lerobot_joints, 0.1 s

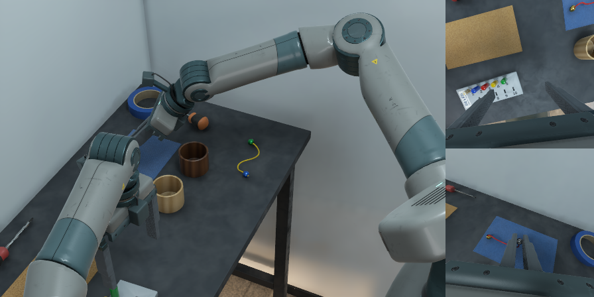R joints -64 138 52 86 95 -34 24, 827 -295 876, 61 22 -76, 34 -94 0, 14. L joints 99 13 -84 86 -81 98 -105, 613 -11 902, 0 0 -100, 0 -100 0, 128. Torso joints 521. Camera 21 600 1907, 39 -63 -66, -86 -51 -2
{"right_j1.pos": -64.0, "right_j2.pos": 137.6, "right_j3.pos": 52.3, "right_j4.pos": 86.0, "right_j5.pos": 94.9, "right_j6.pos": -34.3, "right_j7.pos": 24.3, "right_grip.pos": 11, "left_j1.pos": 99.4, "left_j2.pos": 12.7, "left_j3.pos": -84.1, "left_j4.pos": 86.3, "left_j5.pos": -81.4, "left_j6.pos": 98.4, "left_j7.pos": -105.3, "left_grip.pos": 100, "t1.pos": 520.9}

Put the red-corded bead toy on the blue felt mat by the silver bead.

{"right_j1.pos": -65.7, "right_j2.pos": 134.8, "right_j3.pos": 48.8, "right_j4.pos": 82.8, "right_j5.pos": 100.4, "right_j6.pos": -29.9, "right_j7.pos": 15.0, "right_grip.pos": 0, "left_j1.pos": 99.4, "left_j2.pos": 12.7, "left_j3.pos": -84.2, "left_j4.pos": 86.3, "left_j5.pos": -81.4, "left_j6.pos": 98.4, "left_j7.pos": -105.4, "left_grip.pos": 100, "t1.pos": 520.9}
